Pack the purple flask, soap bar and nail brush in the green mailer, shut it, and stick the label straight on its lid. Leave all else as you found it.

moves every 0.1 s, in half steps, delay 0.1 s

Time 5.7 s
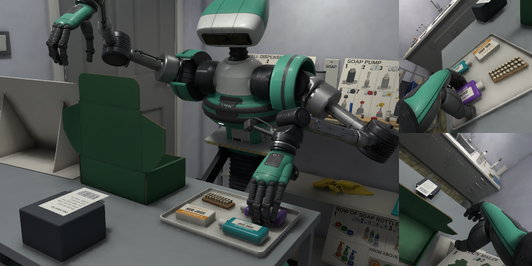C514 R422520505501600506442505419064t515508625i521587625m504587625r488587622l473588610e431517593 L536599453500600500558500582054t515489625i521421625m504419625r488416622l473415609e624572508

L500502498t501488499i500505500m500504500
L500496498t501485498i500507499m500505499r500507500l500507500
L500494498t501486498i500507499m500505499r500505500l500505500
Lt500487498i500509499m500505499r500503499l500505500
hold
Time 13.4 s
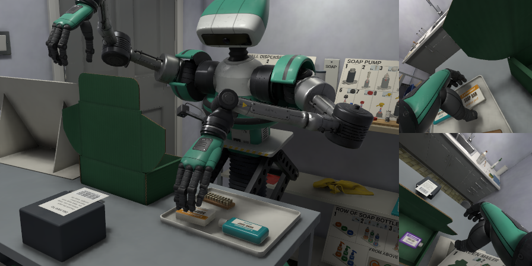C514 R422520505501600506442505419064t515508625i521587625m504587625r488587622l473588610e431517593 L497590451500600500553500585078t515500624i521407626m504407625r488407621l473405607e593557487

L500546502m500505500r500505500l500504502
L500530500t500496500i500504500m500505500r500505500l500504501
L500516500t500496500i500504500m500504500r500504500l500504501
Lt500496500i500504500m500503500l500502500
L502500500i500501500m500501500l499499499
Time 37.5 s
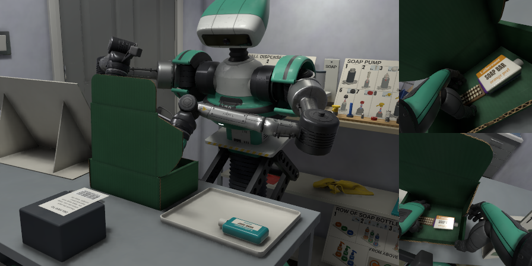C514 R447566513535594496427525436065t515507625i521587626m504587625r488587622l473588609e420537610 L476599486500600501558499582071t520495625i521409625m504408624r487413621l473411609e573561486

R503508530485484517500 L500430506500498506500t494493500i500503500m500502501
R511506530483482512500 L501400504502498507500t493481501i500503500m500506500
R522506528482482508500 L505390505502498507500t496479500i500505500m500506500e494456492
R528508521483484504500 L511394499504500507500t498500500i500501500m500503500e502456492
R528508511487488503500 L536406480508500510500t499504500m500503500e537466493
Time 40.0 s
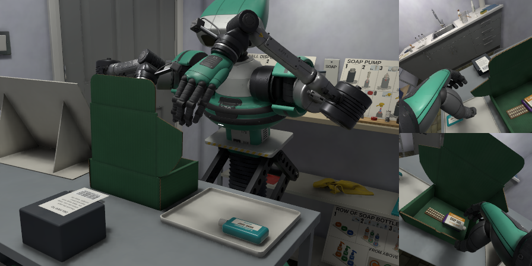C514 R461571509513599492443500418072t515503625i522591626m504590625r488591622l473592608e422539602 L494544456480597514557500582064t515493625i521414625m504413625r487413621l473411609e589543484

R488548441511500515500 L500504498
R491564461506500510500 L498522501503500505500
R494576482 L497542505508500510500
R497580495500500502500 L497558505511500513500
R497576497 L497562505511500515500
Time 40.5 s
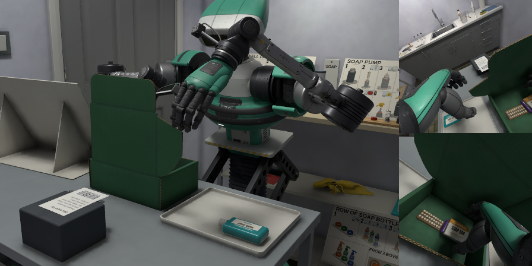C514 R458587499504600498443501418084t515497625i522596626m504596625r488597622l472597606e425544594 L493550456475595517557500582064t515493625i521414625m504413625r487413621l473411609e592548485

R499560498 L497566503511500515500
R498544500 L497564505510500517500
R500532502 L497558505509500515500
R500528502 L500548506507500512500
R501528502 L508530516
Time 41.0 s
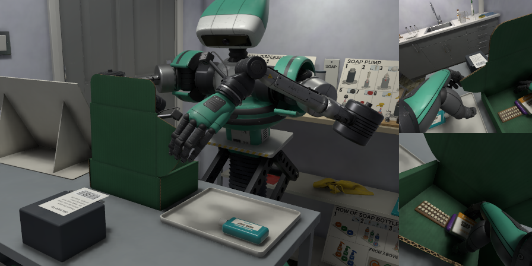C514 R458599498504600498443500418084t515497625i522596626m504596625r488597622l472597606e425548594 L492565457464590525557500582064t515493625i521414625m504413625r487413621l473411609e599555487

R501536502 L520514528
R501538502 L522506534e536490511
Rm501502501 L522508536
Rt501502500 L517508537500500498500
Rm501503502 L511508538501500496500
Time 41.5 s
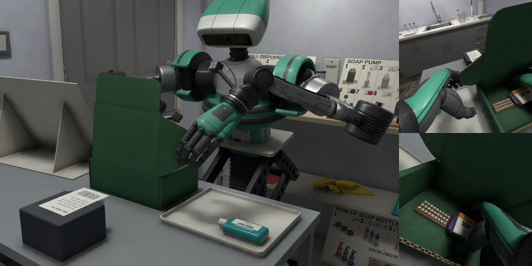C514 R458599498503600497443499418085t514496624i522596626m503595624r488597622l472597606e426548594 L497569466461589525556501583066t515493625i521410625m504413625r487413621l473411609e609555491

L502504540i500505500
Rt502503501 L492502541i500506500
Rm501504503 L482498539499500498500i500507500
R501538504502500499500t502504501 L474496537i501507500
Rm502504503 L467496533499502498500i501507500
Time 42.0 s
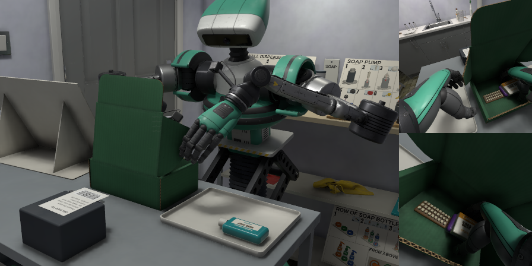C514 R458599498503600497443499418085t514496624i522596626m503595624r488597622l472597606e426549594 L497569477463590524556501583065t515493625i520411625m504413625r487413621l473411609e608555491

R501538504 L464498530499502496500
Rt503504501m502505502 L459500523i501504501
Rt503504501 L461502517
L473502508i501500501
Rm501505502
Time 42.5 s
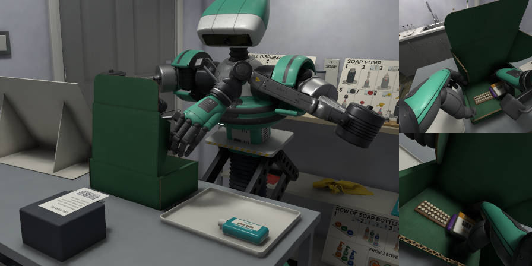C514 R458599498502600496443498418084t514497624i522596626m504595625r488597622l472597606e426548594 L488569484465590524556500583062t515493625i521418626m504413625r487413621l473411609e599557488

Rt503504501 Li500498500
L495502495i500498499
Rt502505501i499498500m501500501r500498500l500498501 L498502493498500500500t500499499i500501499m500503500r500503500l500502500
R500536502t501509500i499493500m500493500r500492500l500493503 L512496484495500503500t500497500i500504500m500505500r500505500l500504500
R501528502t501512500i500489500m500489500r500489500l500489503 L530490472492502506500t500496500i500505500m500505500r500505500l500504500
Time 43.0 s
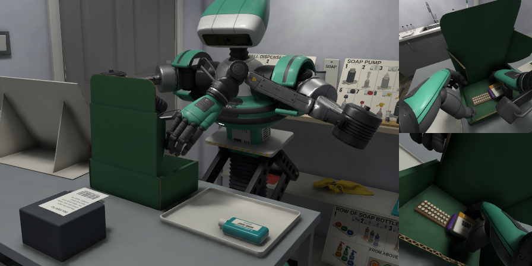C514 R458599498502600496443498418083t515497624i521595626m504595625r488595622l472596607e426548594 L488569484465591523556501583060t515492624i521417625m504415625r487414621l473413609e600557488

R503502503503500497500t500513500i500490499m500488500r500489500l500489502 L538486462490502508500t500495500m500505500r500505500l500504500
R507468506501500496500t501515501i500490500m500487501r500490500l500494500 L539480460487504509500t500496500m500504500l500504500e559478519
R509426504499500496500t500512500i500495500m500488500r500495500l500496500 L534476455487506509500t499500500m500501500e555476520
R509394506497500495500t500504500i500496500m500495500r500496500l500497500 L531468450487508511500t500496500i500503500m500501500r500501500
R508386510495498495500t500503500m500496500 L519464447488508514500t500490499i500505500m500502500
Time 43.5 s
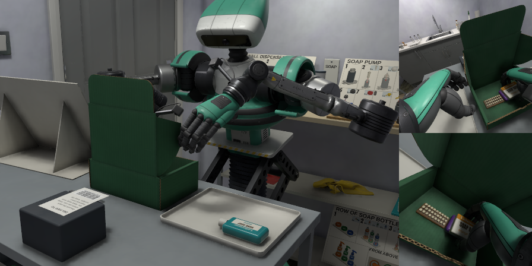C514 R459589499505600496443500418053t515512624i521580625m504582625r488580622l472583609e425543594 L497564473458590515559514580051t515487625i521422625m504421625r487420621l473419609e614552493

R500390515495496497500t500504500i500497500m500499500r500499500 L505464446488510516500t501485498i500507499m500504499
R485392527494492499500t501518498i500490499m500495499 L473460452485510517500t500502500i500497500m500501500
R473394543493486502500t500503500i500498500m500499500 L448460460485510519500m500499500
R461396556493482504500t500496500i500503500 L437462472485510517500
R454398559490480506500 L445468480488508514500
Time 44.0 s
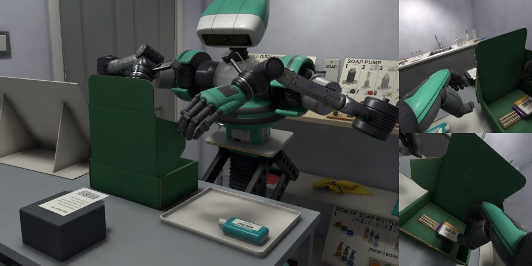C514 R456561506505599491449495414039t515522624i521574625m504578625r488579622l472581609e422534605 L492553461447584509562532571046t515483624i521422625m504422625r488421621l473419609e608554491

R448402553490480506500 L467480490494504509500
R441410539490480506500
R428438501490480506500
R416466465490480506500e499504506
R412492441491482504500e500508484
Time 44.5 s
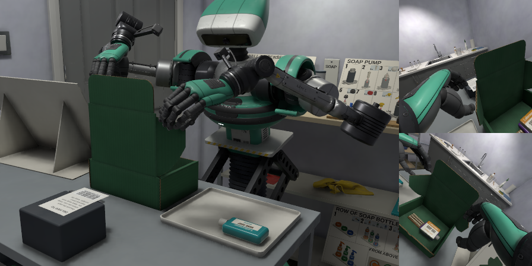C514 R440540513502598482466484407047t515516624i521578625m504578625r488579622l472581609e420532616 L486550459443582507563538568048t515485624i521422625m504422625r488421621l473419609e605555489

R419506435491484504500e502510474 Le502494499
R440528436
R463546441
R485558461498500501500 L501502502
R497556479
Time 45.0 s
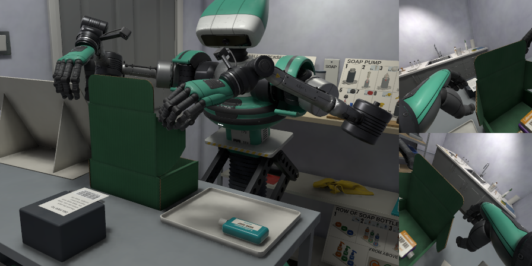C514 R424545497502598478475479405047t515516624i521578625m504578625r488579622l472581609e421535609 L486550459443582507562538568048t515485624i521422625m504422625r488421621l473419609e605554489

R501536494
hold
hold
hold
R509500498496506493500 L490500506502500499500
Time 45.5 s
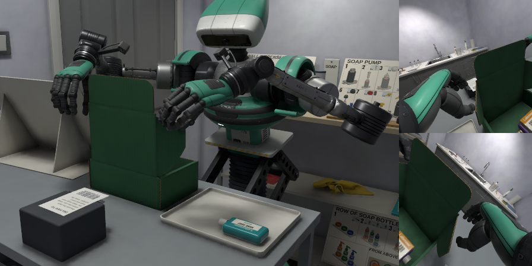C514 R424551496502597477475478406047t515516624i521578625m504578625r488579622l472581609e420537610 L486550459443582507562538568048t515485624i521422625m504422625r488421621l473419609e605554489

R519498497489512485500 L478498513503500497500
R529496499484514480500 L468498519505500495500
R533496500479516476500 L465498524505500495500
R537496501475514475500 L470498530
R538500503471508476500 L479500534498500501500
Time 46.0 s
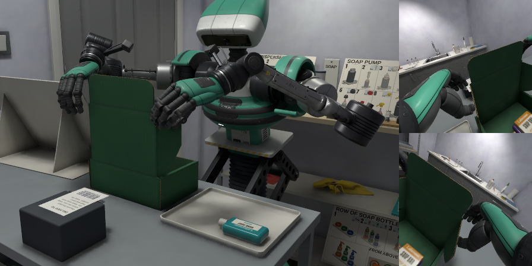C514 R431550495513592464461472412048t514515624i521578625m504578625r488579622l472581609e419541614 L480550463446583510564533570048t514485624i521422625m504422625r488421621l473419609e597555487

R535506515467500484500 L497506536489500510500t502499500
R532514529465494493500 L511514540481500518500
R530520536464492503500t503500501 L523520541476500523500
R530526536465494510500 L525524541475500525500
R527532533466496514500t503499501 L526530537475500527500t503500500
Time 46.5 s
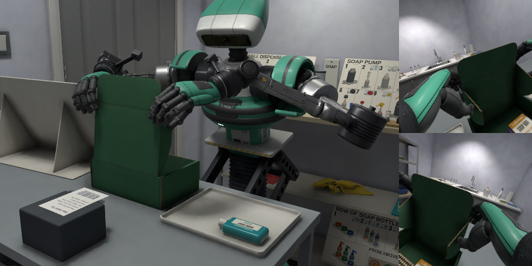C514 R439552500521577439460450423047t514516624i521578625m504578625r488579622l472581609e419549630 L481552472436577499558550564047t514484624i521421625m504422625r488421621l473419609e608559491

R523536531469498515500t503499500 L522534534475502525500
R520534526476498513500t503499500 L517536531479502517500t502501501
R520532519483498510500e516554527 L513532524484502513500t502501501
R515534514486498507500e522576518 L510532519489500510500i501502500
R511540513e530586514 L508540516494500507500
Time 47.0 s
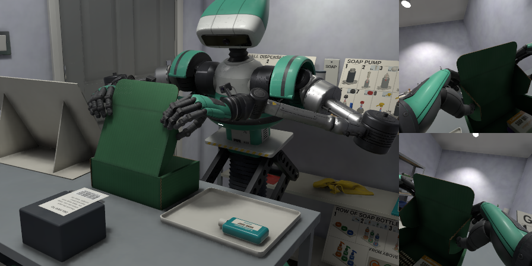C514 R445559506515563424469430436048t515515625i521578625m504578625r488579622l472581609e423561640 L485559479424563486549570552048t516485625i521420625m504422625r488421621l473419609e618564498

R508546510e534584511 L507546514
R504548507500502502500e535574509 L506548510t501500500
R501546504502500500500t501500500e527552507 L504546507501502496500i500503500
R498536501510496500500e505508503 L503536503503506488500
R496522501520490501500t500501500e482460500 L503524497507512481500
